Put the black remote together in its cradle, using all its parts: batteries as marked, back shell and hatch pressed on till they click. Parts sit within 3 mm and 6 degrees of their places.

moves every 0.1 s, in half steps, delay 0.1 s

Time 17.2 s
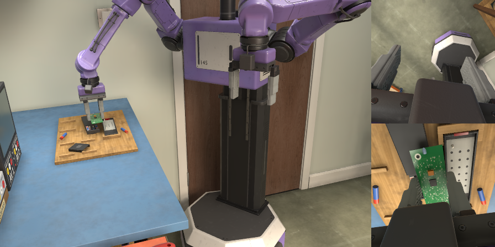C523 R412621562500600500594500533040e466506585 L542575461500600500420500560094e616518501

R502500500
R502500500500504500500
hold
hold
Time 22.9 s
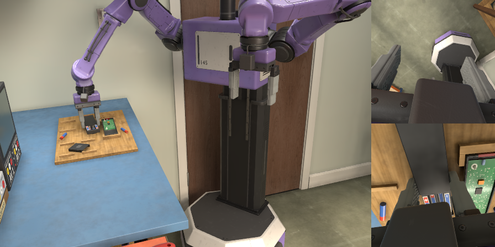C523 R405630565500600499593501537047e457512585 L542575461500600500420500560094e616518501

R502468498
R508446490500502500500
R519434478500504500500
R533448460502508500500
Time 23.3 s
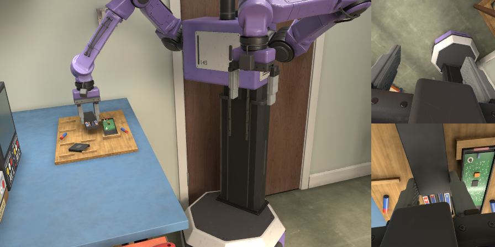C523 R406624564499600499593501536047e459509586 L542575461500600500420500560094e616518501

R543472446502512498500
R542494448502512498500
R531504458500510498500
R520506476
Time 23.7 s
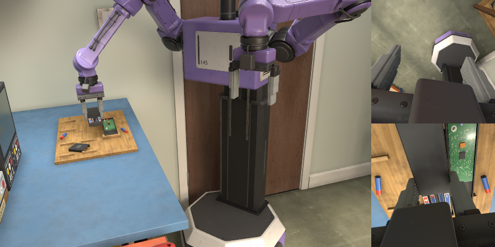C523 R412619555500600500595500530047e467507583 L542575461500600500420500560094e616518501

R512504486500504500500
R507500493
R505500495
hold
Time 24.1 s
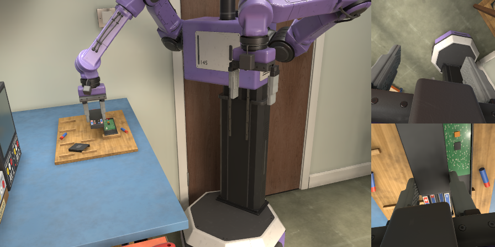C523 R415620553500600500596500528047e469508582 L542575461500600500420500560094e616518501

R502500498
hold
hold
R513502504
R528506509e510488508
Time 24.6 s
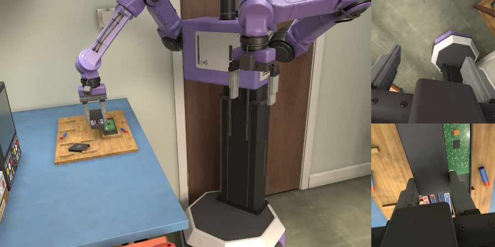C523 R415620552500600500596500528047e470508581 L542575461500600500420500560094e616518501

R543508513500502500500e513482514
R549510514e515482514
R543514513
R534518508
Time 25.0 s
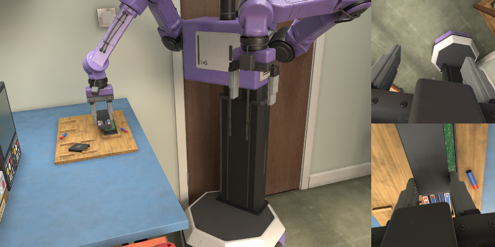C523 R422621554500600500596500527047e472506583 L542575461500600500420500560094e616518501

R519520505
R511522502
R504518501
R502514502
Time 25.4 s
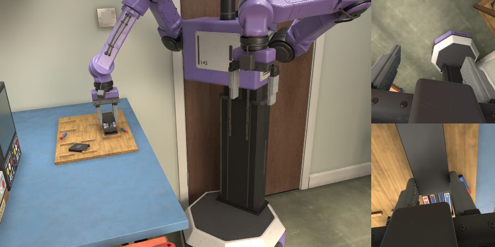C523 R425625555500600500596500527047e472506583 L542575461500600500420500560094e616518501

R500510500
R500508500
hold
hold
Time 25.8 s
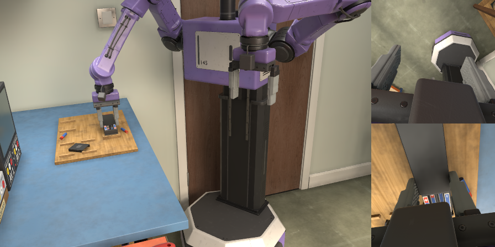C523 R426627555500600500596500527047e471507582 L542575461500600500420500560094e616518501

hold
R500506502
R500512502
R500518502
R500522502
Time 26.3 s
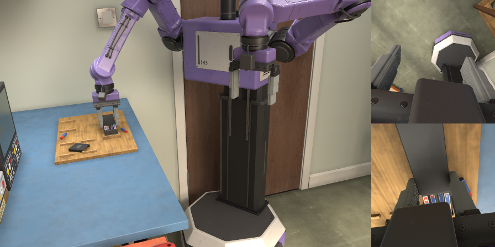C523 R426627555499600500596501527047e471507582 L543575461500600500420500560094e616518501

R500526500
R500530500
hold
R500530500
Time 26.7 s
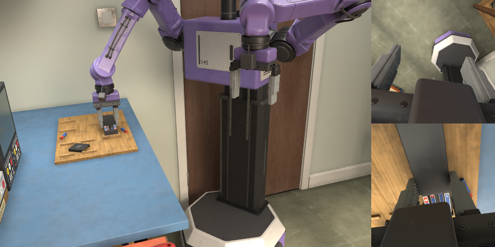C523 R426627555499600500596501527047e471507582 L543575461500600500420500560094e616518501

hold
R500528500
R500520500
R500512500
R500504500
R500498500
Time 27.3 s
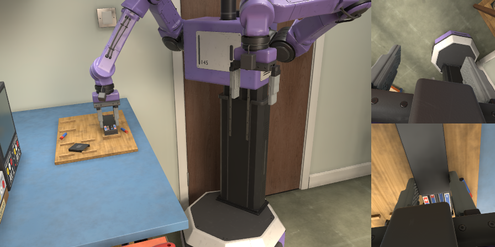C523 R426627555500600500596501527047e471507582 L543575461500600500420500560094e616518501

R500494500
hold
R500494500500500502500
hold
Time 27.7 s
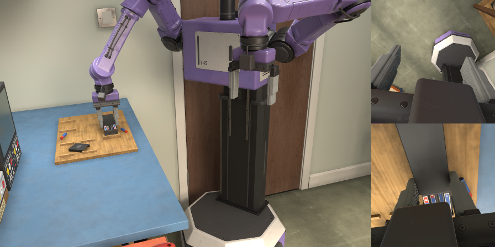C523 R426627555500600500596500527047e472507582 L542575461500600500420500560094e616518501

hold
hold
R500504500
R500506500
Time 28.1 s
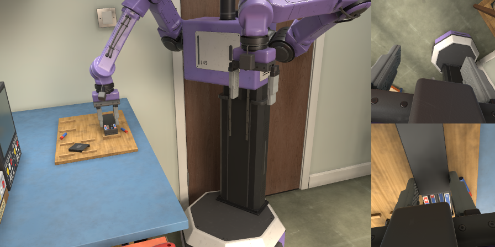C523 R426626555499600500596501527047e472506582 L542575461500600500420500560094e616518501

R500506500
R500504500
hold
R500502500500500500517
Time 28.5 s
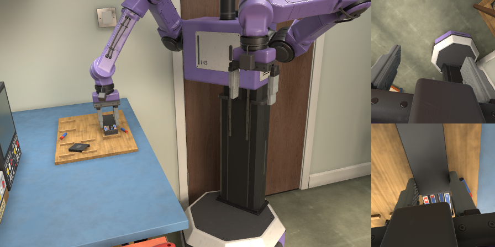C523 R426627555499600500596501527047e472507582 L542575461500600500420500560094e616518501

hold
hold
hold
R500498502
R500486502
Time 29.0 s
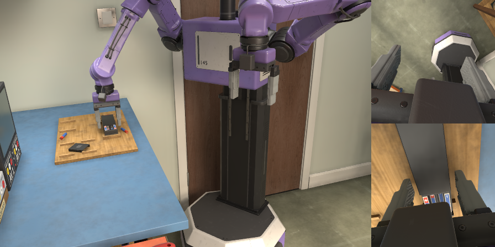C523 R426627555499600500596501527064e471507582 L542575461500600500420500560094e616518501

R496470501500502500500
R477454494500506500500
R453448488500512500500
R421464479500520500500
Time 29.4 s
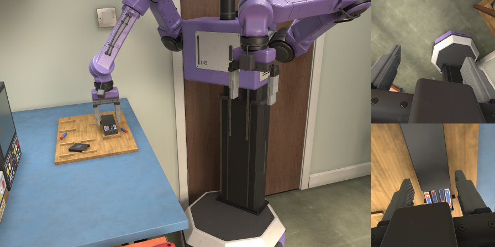C523 R425623555499600500597501526064e473505583 L542575461500600500420500560094e616518501

R396486474500528498500
R381506468500532498500
R377512469500532500460
R385514471500530502500
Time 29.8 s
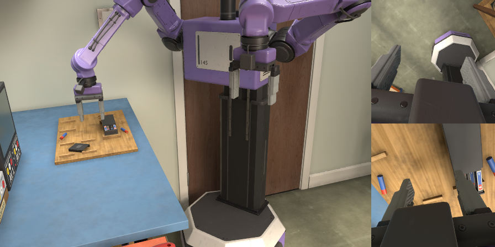C523 R409619551500600500599500512064e465510582 L542575461500600500420500560094e616518501

R398512475500526502500
R421508479498522500500
R442506484498516500500
R463504488498510502500
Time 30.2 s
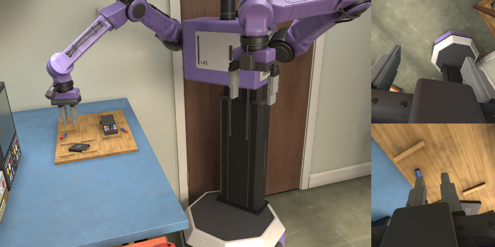C523 R391621546501600501600499495024e453522580 L542575461500600500420500560094e616518501

R477504494
R487502496500504502500
R494500499500502500500
R496500499
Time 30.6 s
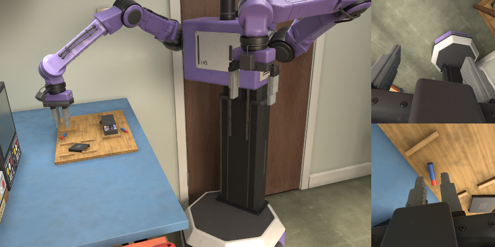C523 R385621545500600500600500491024e450526580 L542575461500600500420500560094e616518501

hold
hold
hold
R500512500
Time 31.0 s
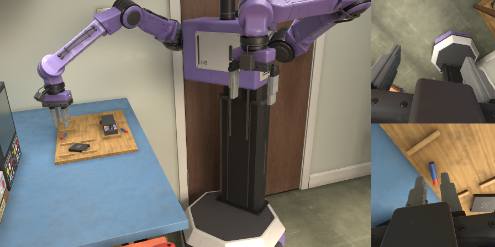C523 R385621544500600500600500490024e450526580 L542575461500600500420500560094e616518501

R500524500
R500538500
R500540500
R500536500
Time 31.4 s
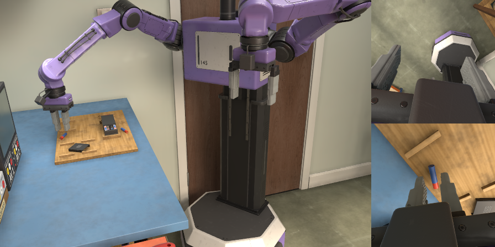C523 R385626544500600500600500490024e449528579 L542575461500600500420500560094e616518501

R500526500
R500518500
R500512500500500500492
hold
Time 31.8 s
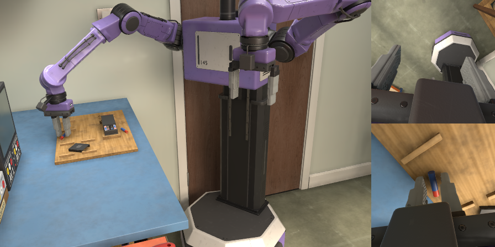C523 R385630544500600500600500490024e448531578 L542575461500600500420500560094e616518501

hold
hold
R500500502500500500491
hold
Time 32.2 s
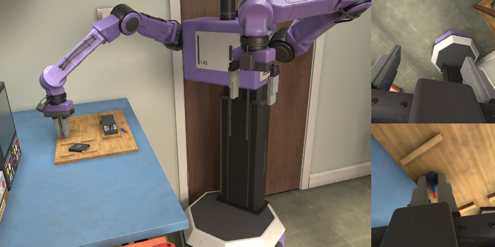C523 R385631544500600500600500490009e447532578 L542575461500600500420500560094e616518501

R500500500500500500496
hold
R500496500
R500484500
R500466500500498500500
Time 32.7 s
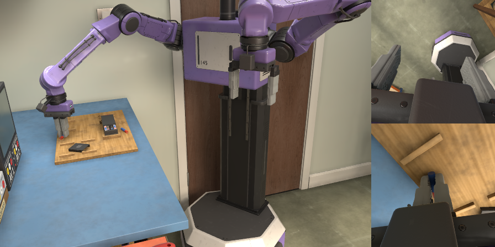C523 R385631544500600500600500490009e447532578 L542575461500600500420500560094e616518501

R506444501500484500500
R516432501500464500500
R528442499500434500500
R540462499500408500500
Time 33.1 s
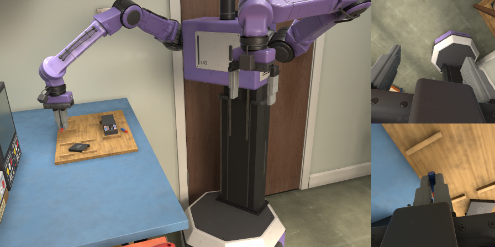C523 R386622545500600500600500503009e449526580 L542575461500600500420500560094e616518501

R544482498500392500500
R547494500500386500500
R547498500500386500500
R549500500502386498500
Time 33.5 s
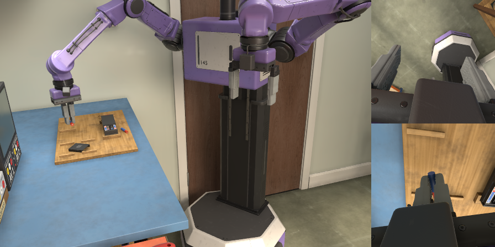C523 R394618544499600500579501562009e452518583 L542575461500600500420500560094e616518501

R549502500502386500500
R549502500502386500500
R549504500500386500500
R546502498500386498500
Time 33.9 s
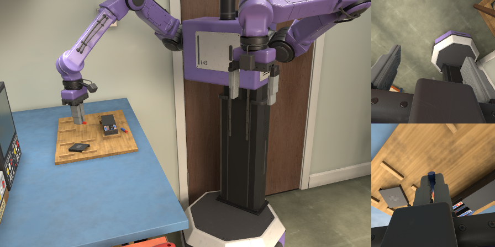C523 R402619544499600500521500598009e453513587 L542575461500600500420500560094e616518501

R549502500500386498500
R549502500500386498500
R549502500500386500500
R547504500500386500500
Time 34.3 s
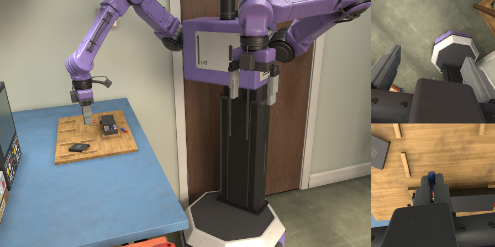C523 R411619544500600500454500589009e452509592 L542575461500600500420500560094e616518501

R546502498500386500500
R546502498502386500500
R546502498502388500500
R547502500500392500500
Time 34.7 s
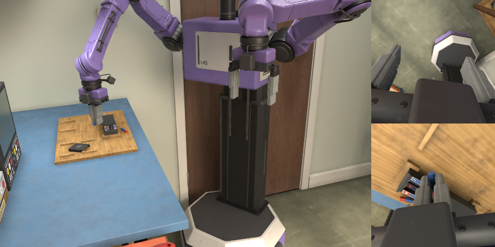C523 R419620544500600500408500539009e449508598 L542575461500600500420500560094e616518501

R540502499500408498500
R531502501500426498500
R520502500500450500500
R512502500500468500500
